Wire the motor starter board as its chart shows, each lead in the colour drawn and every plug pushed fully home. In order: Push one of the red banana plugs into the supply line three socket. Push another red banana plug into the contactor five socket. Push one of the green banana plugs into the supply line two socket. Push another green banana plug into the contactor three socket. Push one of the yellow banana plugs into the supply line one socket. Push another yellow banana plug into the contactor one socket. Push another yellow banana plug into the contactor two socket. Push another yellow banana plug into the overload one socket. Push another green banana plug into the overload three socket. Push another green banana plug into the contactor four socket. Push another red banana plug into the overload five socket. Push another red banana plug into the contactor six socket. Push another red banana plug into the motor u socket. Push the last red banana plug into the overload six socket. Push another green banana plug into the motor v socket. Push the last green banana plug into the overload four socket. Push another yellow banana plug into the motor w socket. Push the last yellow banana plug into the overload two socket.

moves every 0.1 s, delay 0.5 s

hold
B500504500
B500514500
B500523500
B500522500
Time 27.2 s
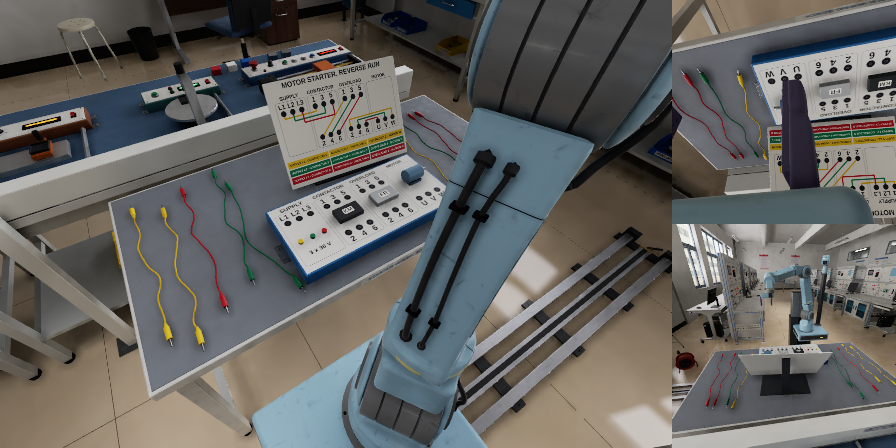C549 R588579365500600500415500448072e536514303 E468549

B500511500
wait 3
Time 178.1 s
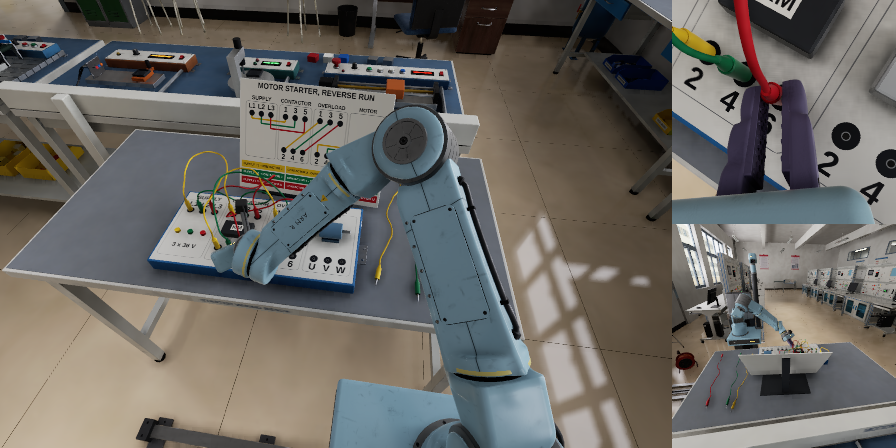C550 R446650368461566564585499553010e528563343 E508550

R500504500
hold
hold
R500505500499500499510
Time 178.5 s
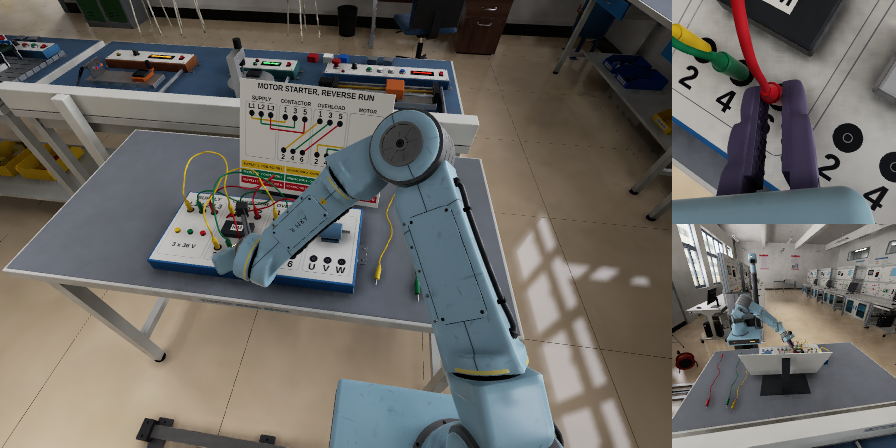C550 R446651368461565565585499553010e527564344 E508550

R500505500499500499508
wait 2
R501499499
R502498499
R505492494500500501500
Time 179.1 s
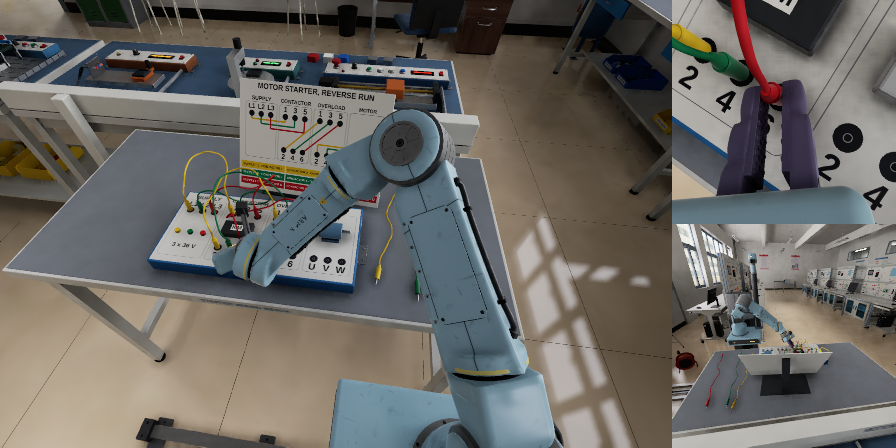C550 R446651369461566564585499553011e527564344 E508550

R509485487
R515475478499499501500
R522466470498498500500
R529462467498495498500e530456471
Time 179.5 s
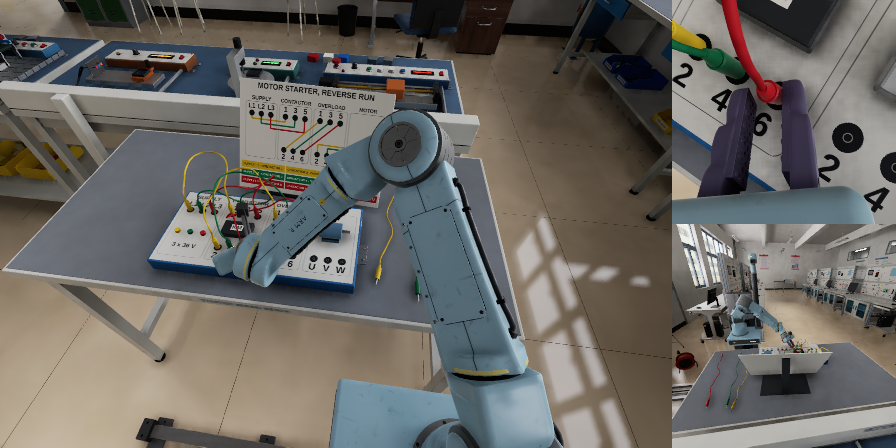C550 R447652368461566564585499553018e527565344 E508550

R535465467497491497500
R541472471495488496505
R544480476494486495500
R546487481494484494500e549472465
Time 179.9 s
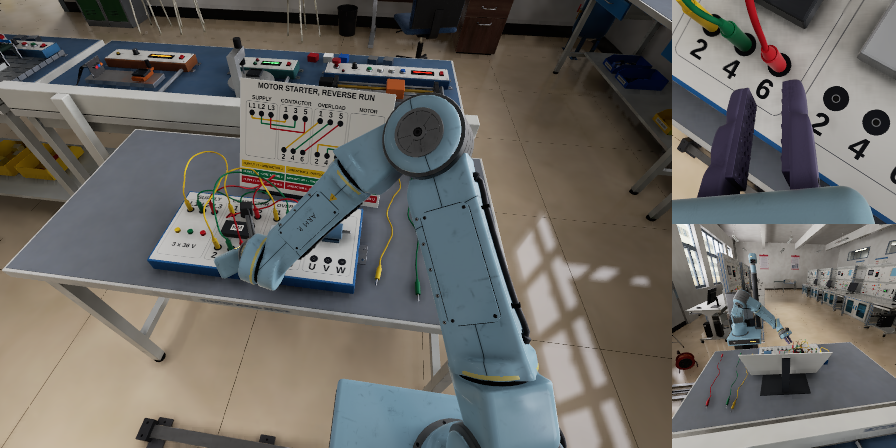C550 R451646363460566563585500553018e531557340 E508550

R544492486494483494500
R541495490494483494500
R538497492494483493500
R536498494495483493500
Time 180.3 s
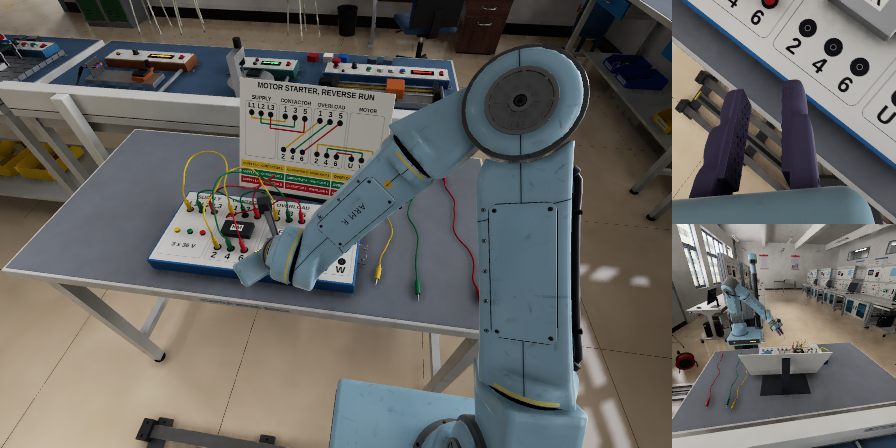C550 R468630348455572553576500565023e547538327 E508550

R533498496496484494500
R535498497497484494500
R539498497497483492500
R545499498496481490500
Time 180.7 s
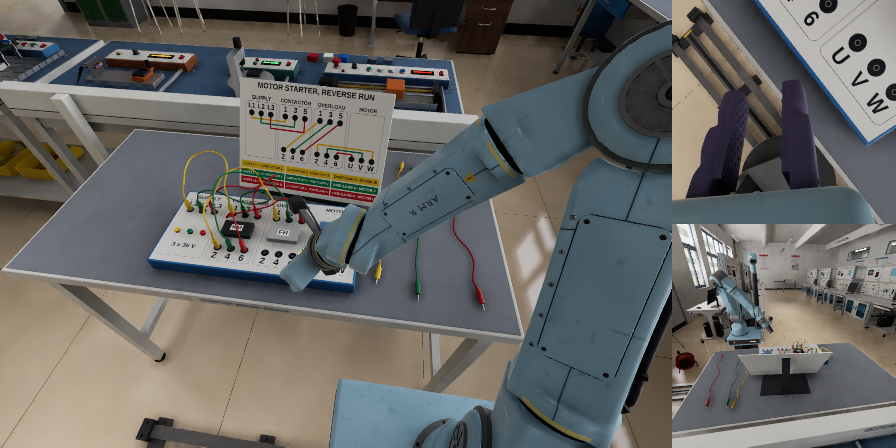C550 R486626342451580535558500582023e564527311 E508550

R550499500497478489500e496497490
R555500502498476488500e502499497
R556500506499475487500
R556501511500475487500
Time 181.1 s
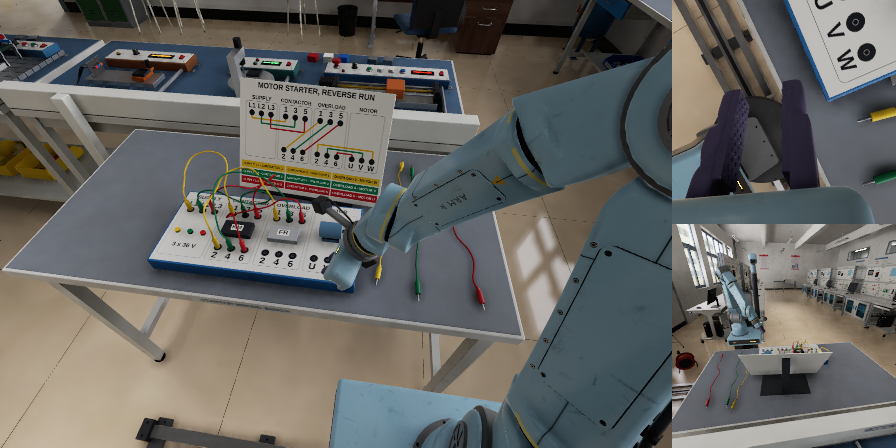C550 R501625340452586519536500593023e558518293 E508550

R554502517501475487500
R553503523502475487500
R548504530504476487500
R545505536505475488500
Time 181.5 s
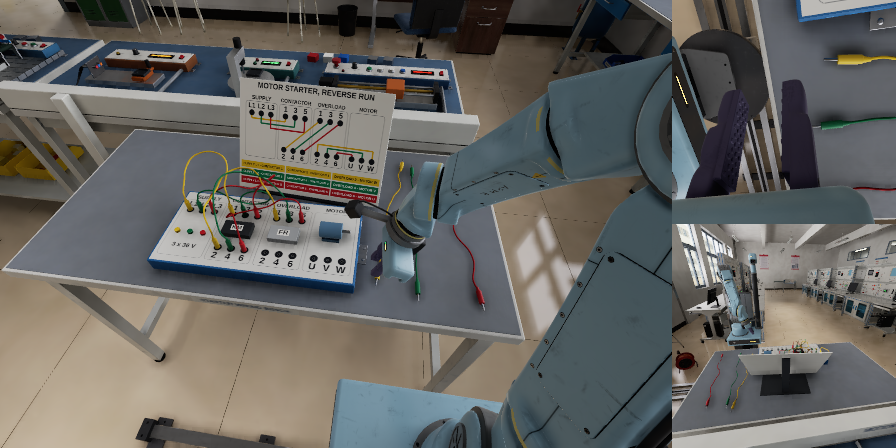C550 R523625340464593502504500600023e557516287 E508550

R539506541506475489500
R534506546507475489500
R529506549508475489500
R526507552509475490500e511517527
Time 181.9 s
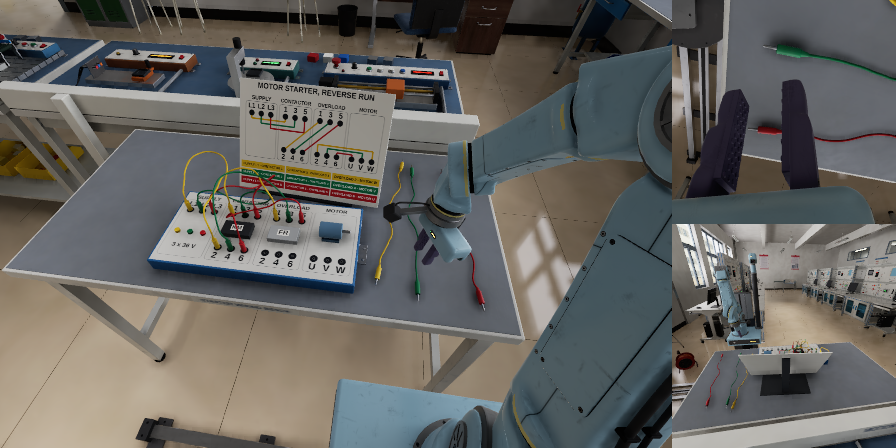C550 R543626346480598494471500596023e561518292 E508550

R522508553510475492500
R520509554511475493500
R517511554511476493500
R516512555512476494500
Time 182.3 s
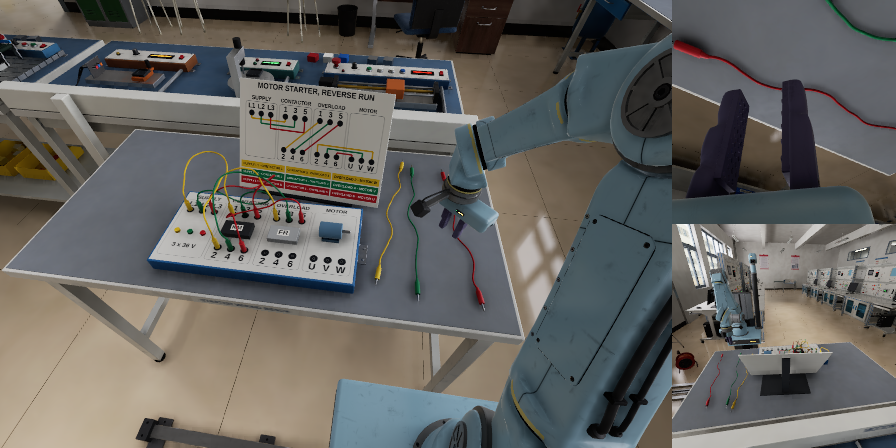C550 R561628365499600500435500576023e566523302 E508550

R514515556512477496500
R513517557511479497500
R513521557509482498500
R511525556508486499500
